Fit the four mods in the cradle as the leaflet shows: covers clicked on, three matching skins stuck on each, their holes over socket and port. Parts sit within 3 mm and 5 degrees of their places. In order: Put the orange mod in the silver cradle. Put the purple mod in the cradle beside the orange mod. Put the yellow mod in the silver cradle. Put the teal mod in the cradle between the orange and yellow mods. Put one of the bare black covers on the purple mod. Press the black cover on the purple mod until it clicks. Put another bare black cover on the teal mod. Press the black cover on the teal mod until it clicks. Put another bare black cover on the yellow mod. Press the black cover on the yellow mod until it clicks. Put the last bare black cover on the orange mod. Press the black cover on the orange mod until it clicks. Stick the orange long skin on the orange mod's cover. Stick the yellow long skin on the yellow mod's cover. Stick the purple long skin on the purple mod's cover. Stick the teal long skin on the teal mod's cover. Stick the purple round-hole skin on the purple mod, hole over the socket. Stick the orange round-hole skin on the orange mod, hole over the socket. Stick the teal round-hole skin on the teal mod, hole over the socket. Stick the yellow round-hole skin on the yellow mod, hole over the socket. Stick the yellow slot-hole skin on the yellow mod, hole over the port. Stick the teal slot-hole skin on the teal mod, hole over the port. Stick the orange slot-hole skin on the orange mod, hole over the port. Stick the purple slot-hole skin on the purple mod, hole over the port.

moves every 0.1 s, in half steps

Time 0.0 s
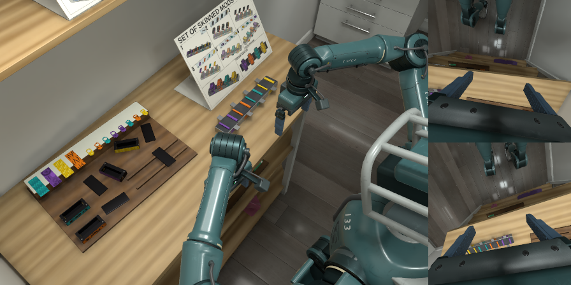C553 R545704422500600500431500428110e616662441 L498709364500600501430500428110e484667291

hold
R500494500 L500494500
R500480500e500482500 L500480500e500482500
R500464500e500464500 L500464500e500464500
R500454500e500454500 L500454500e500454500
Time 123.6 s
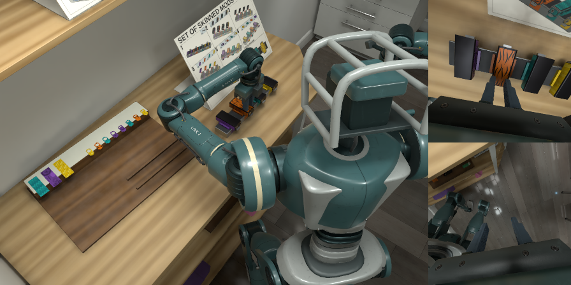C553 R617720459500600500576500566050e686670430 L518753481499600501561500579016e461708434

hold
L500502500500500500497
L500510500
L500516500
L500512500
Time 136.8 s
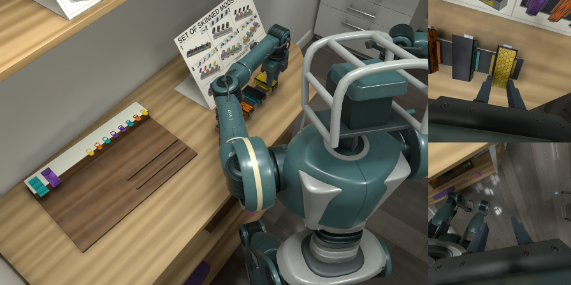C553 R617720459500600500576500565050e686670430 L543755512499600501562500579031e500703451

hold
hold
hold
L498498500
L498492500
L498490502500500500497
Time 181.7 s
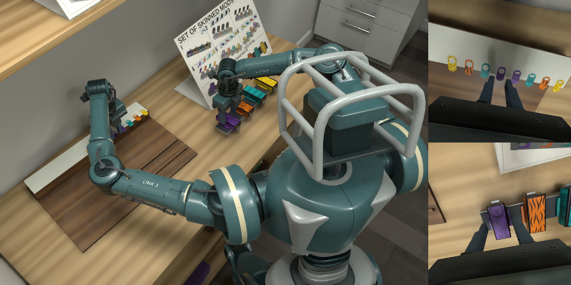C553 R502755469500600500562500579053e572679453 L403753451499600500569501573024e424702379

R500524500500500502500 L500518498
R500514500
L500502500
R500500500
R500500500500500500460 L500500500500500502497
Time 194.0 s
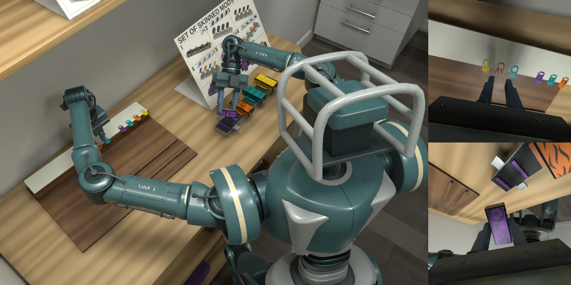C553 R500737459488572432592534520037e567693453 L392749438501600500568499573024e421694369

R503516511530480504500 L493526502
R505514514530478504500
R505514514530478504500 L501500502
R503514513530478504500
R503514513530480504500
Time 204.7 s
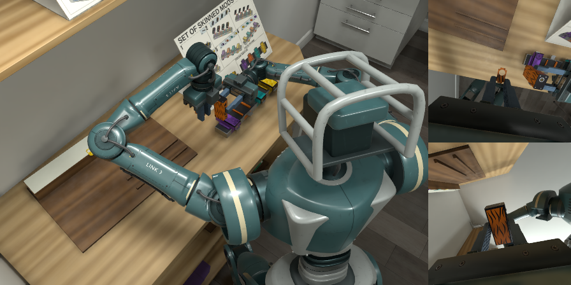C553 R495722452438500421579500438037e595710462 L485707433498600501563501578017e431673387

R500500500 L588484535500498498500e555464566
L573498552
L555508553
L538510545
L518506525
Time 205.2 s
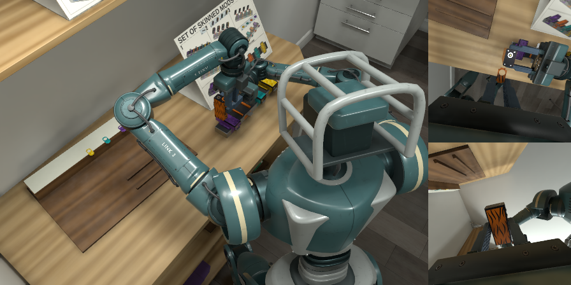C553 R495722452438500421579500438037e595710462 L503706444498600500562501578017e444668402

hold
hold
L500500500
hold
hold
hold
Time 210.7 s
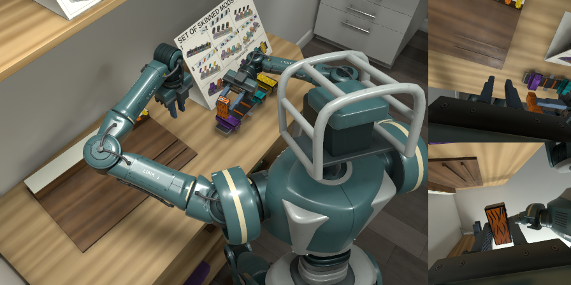C553 R498725455449514415586513450037e589707461 L458718443501600500564500577024e426681380

R513518514530478504500 L404542504502502500500
R513518514530478504500 L404542504500504502500
R514518516530478504500 L404542504500504502500
R514516518530478504500 L404542502
R512516518532478504500 L402542502502502500500
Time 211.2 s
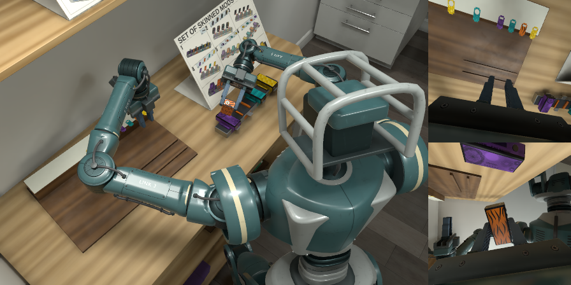C553 R502730459465537414593527474037e578702458 L432729444500600500566500575024e422688372

R512518518532478502500 L404542504
R514516518530478504500 L404542504502502500500
R514516518530478504500 L404542504500504500500
R514516518530478504500 L404542504e502506507
R512516519530478504500 L414548505501502502500
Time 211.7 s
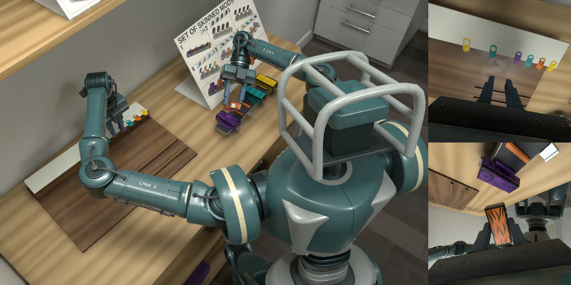C553 R505734464481560422594533502037e569697454 L406741444501600500568500574024e421692371

R511518521530480504500 L427550504501502502500
R513516522532480504500 L452550502
R513516522532478504500 L477542502
R513514522530478504500 L493524502
R511516521530478504500 L500508502
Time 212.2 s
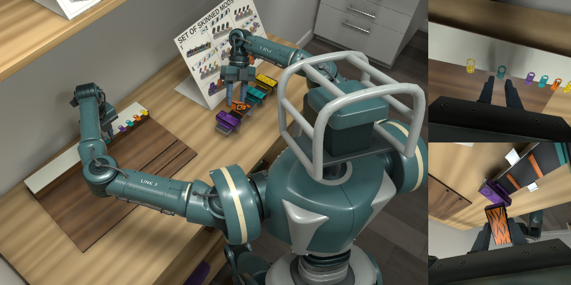C553 R508739470492579439590532530037e568692454 L397751445500600500568500573024e422695374

R512514524530480504500
R512514524530480504500
R511514523530478504500
R509514523530478504500
R510512525532480504500
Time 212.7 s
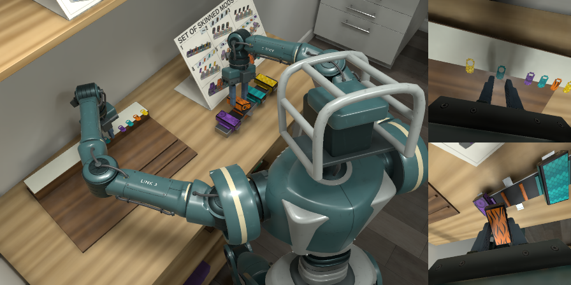C553 R511743476499593463580522556037e573686456 L398751445500600500568500573024e422695374

R510512525532480504500e524466504
R510512525530478504500
R509512523530478504500
R508514525530478504500
R509518523528480503500
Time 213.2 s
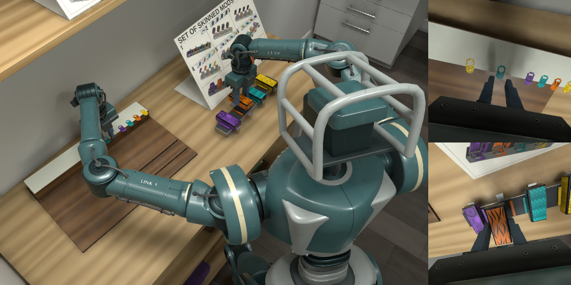C553 R514747483501600491566506575037e579679457 L398751445500600500568500573024e422695374

R506528518522486502500
R503534511514492502500
R503524505506496501500
hold
hold
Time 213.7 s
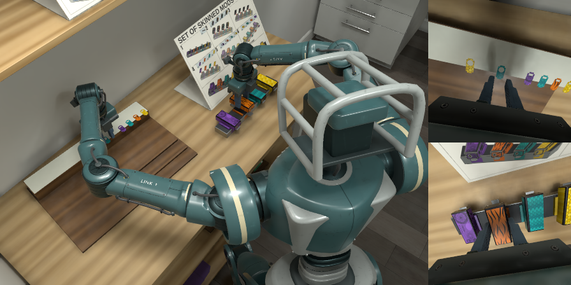C553 R515752485500600500562500579037e582678457 L398751445500600500568500573024e422695374

hold
hold
R500506500497500495500
R500514498494500492500
R500520498493500494500
R500518498497500497500
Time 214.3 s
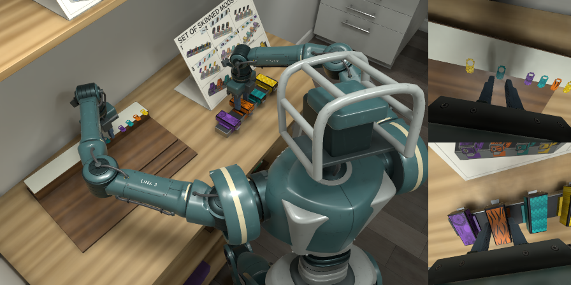C553 R515755485504600496562501579037e579681457 L398751445500600500568500573024e422695374

R500516500
R500514500
R498508501
R497502503
R498502501
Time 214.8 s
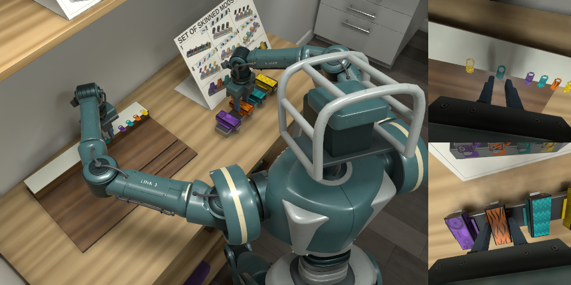C553 R514758485504600496562501579037e578683457 L398751445500600500568500573024e422695374

R498502500501500502500
R500504500503500503500
R500504500503498503500
R500502500503500503500
R500502498501500504500
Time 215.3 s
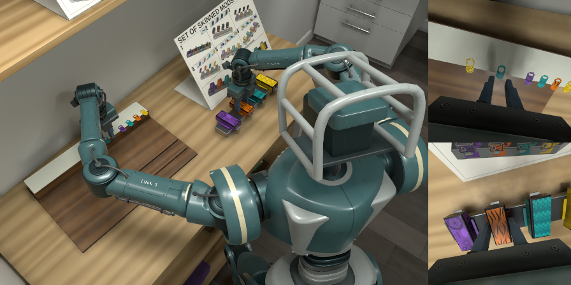C553 R514758485501600499562500579037e580682457 L398751445500600500568500573024e422695374

R500502500
hold
hold
R500502500500500500513
hold
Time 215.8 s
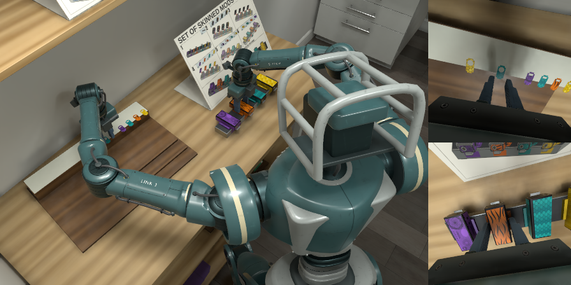C553 R514758485500600499562500579046e581682458 L398751445500600500568500573024e422695374

hold
hold
R500496500
R500480500
R503462503
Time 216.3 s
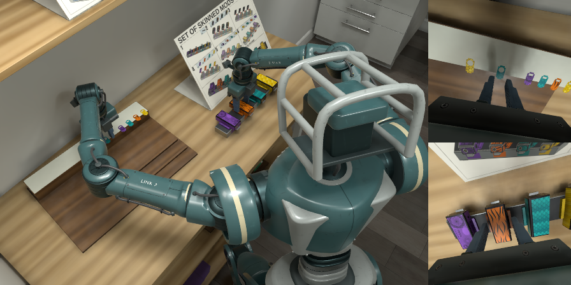C553 R514756485500600499562501579050e581681458 L398751445500600500568500573024e422695374

R517454521
R533458541
R547478559500500502500
R552496565
R542512552
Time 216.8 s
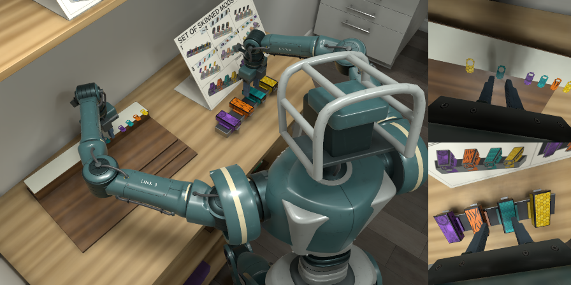C553 R525749498499600499562501579050e587680459 L398751445500600500568500573024e422695374

R525518531
R511516515502500500500
hold
hold
hold
hold
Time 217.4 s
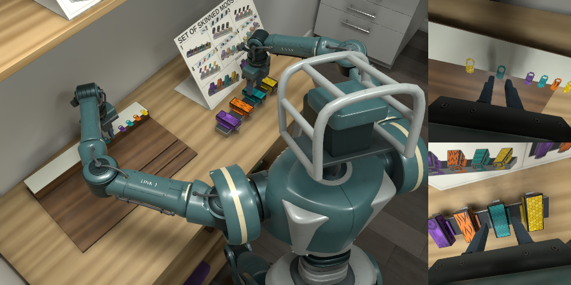C553 R527752501499600500561501579050e589682460 L398751445500600500568500573024e422695374

R500514498500500498500 L498510500
R502528499 L499520498501500502500
R502534499 L500524498
R502528500 L500518500
R500516500 L500510500
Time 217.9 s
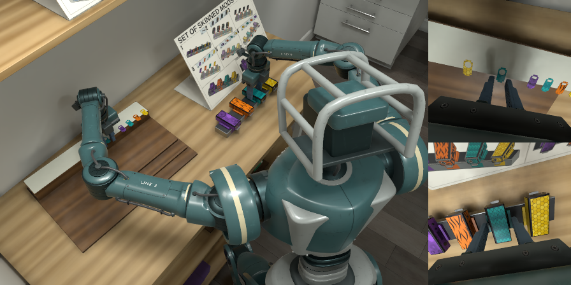C553 R527758500500600500562500579050e588685461 L397755445499600501568501573024e422696373

hold
hold
R500500500500500500460 L500498500500500500497
R500500500500500500460
R500500500500500500460 L500500500500500500497
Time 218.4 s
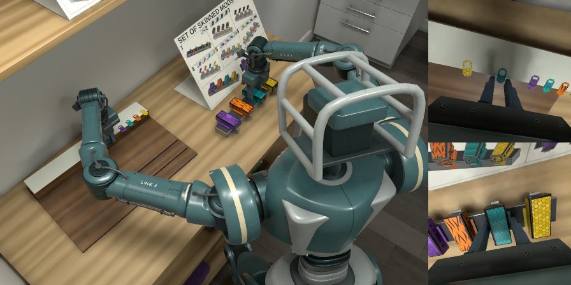C553 R527759500500600500562500579040e588685461 L397756444499600501568501573021e422696373

R500500500500500500460
L500500500500500500497
hold
hold
hold
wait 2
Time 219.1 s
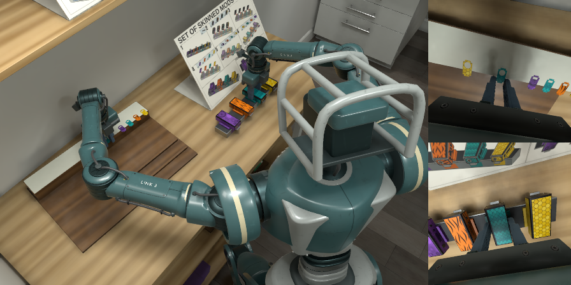C553 R527759500500600500562500579037e588685461 L397756444499600501568501573017e422696373

R500476500
R497454495
R482442473498502500500e494460490
R470444449494506499500
R467458444484512498500
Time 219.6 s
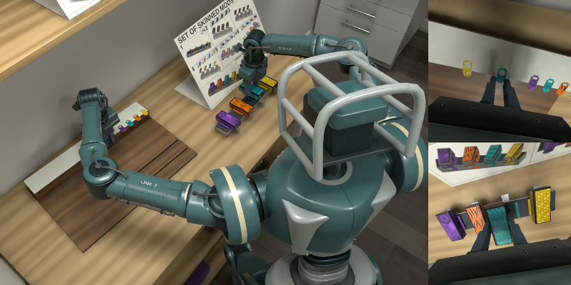C553 R523747493500600497564502577037e587678459 L397756444499600501568500573017e422696373

R474476450474518497500
R479488460468522496500
R480488464468522496500
R484486467468522496500
R485486469468522496500
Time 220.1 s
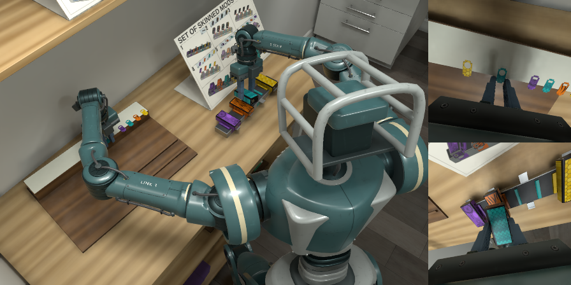C553 R518742483500595469578520559037e579682457 L397756444499600501568501573017e422696373

R487488472468522496500
R485488471470522496500
R485486471470522496500
R485484469468522496500
R485484471468522496500
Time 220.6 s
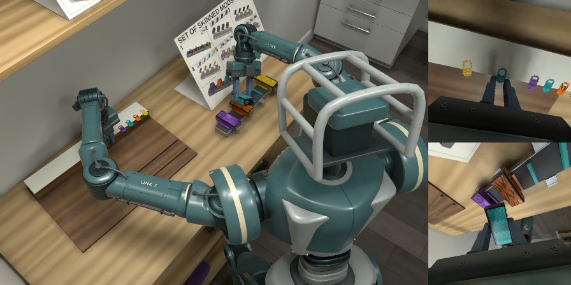C553 R514739475494582443589530534037e572689455 L397756444499600501568501573017e422696373

R485486471470522496500 L500496500
R484484473469520498500 L502474499
R484484473468520498500 L511450499
R482484473468522496500 L541440494
R482484473468522496500 L573440488
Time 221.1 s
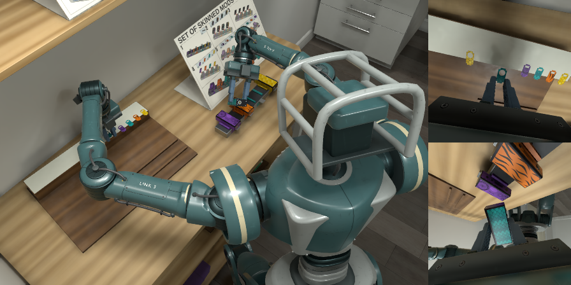C553 R509735468483563424594533506037e568696454 L403746444499600501568500573017e421694371

R484484475470522496500 L592446486500498500500
R483482477470522496500 L597452486498496500500
R483482477468522496500 L599456484
R481484477468522496500 L601456485498498500500e501482496
R481482477469522498500 L601456485498498500500e502480500
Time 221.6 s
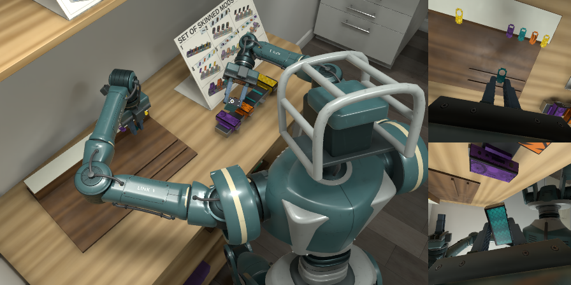C553 R504730462468541414594527478037e574700457 L429733440498600501567501575017e421690366

R483482479469522498500 L601454485499496498500e504480509
R483482479468522496500 L601456485
R483482479468524496500 L600456487500498500500
R482484481470522496500e543514511 L600456487500498500500
R482482481470522496500 L602454487498498500500
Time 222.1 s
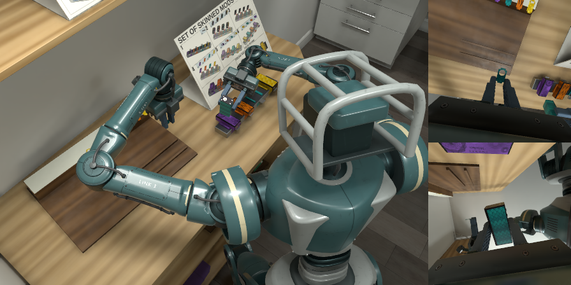C553 R499726456451517415587515453037e586705461 L456721437498600501565501576017e422685371

R482484481468522496500 L600456487498496500500
R484484483470522496500 L599456486
R487486486476518498500 L599456484e526458544
R490490489484512500500 L600458487499498498500
R495496495492506500500 L599462499
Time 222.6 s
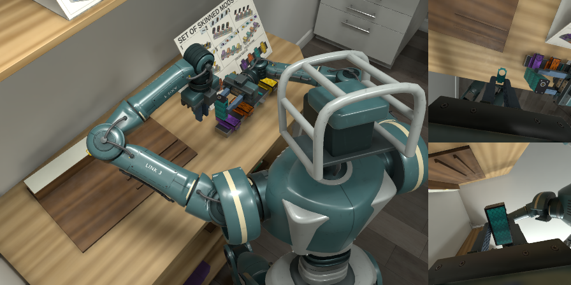C553 R496722452438501421579501438037e595709462 L483709434498600501563501578017e429675384

L596470512500498500500
L583484532500498500500
L568500548
L551510552
L537510542
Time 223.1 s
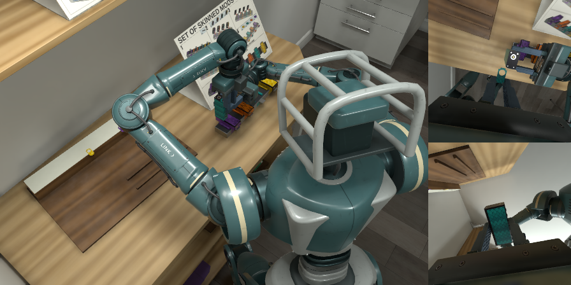C553 R495722452438500421579500438037e595710462 L502707444498600500562501578017e442669401

L519504523
L506502508
hold
L500500500
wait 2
L487502511500500498500
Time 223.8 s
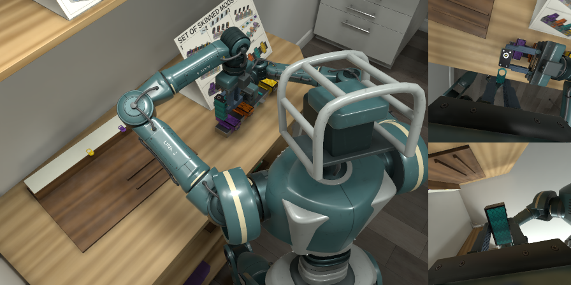C553 R496722452438500421579500438037e595710462 L503707446499600500562501578017e445669403

L474506522
L471510526500498498500
L476512523
L486514513
L495514503
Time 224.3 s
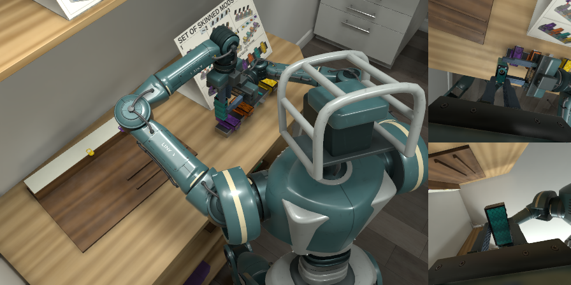C553 R495722452438500421579500438037e595710462 L497710451500600501561500579017e443671402

hold
L500502500
hold
L500500500500500500507
hold
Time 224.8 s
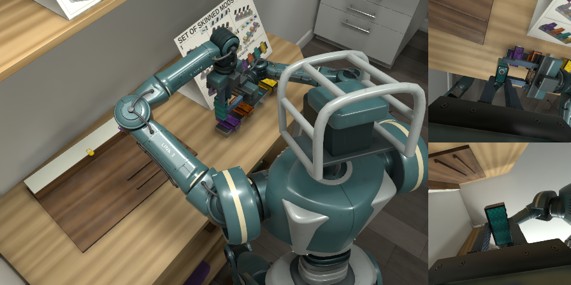C553 R495722452438500421579500438037e595710462 L497711451500600501561500579024e442672402

hold
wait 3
L495494505
L490488508500500500497
L492490506
L497496503500500500497
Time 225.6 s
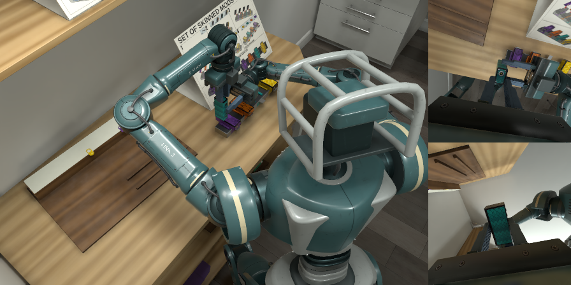C553 R495722452438500421579500438037e595710462 L496709452500600501561500579021e442671402

L500500500500500500497
L500500500500500500497
L500500500502500500497
L500500500500500500497
L500500500500500500497
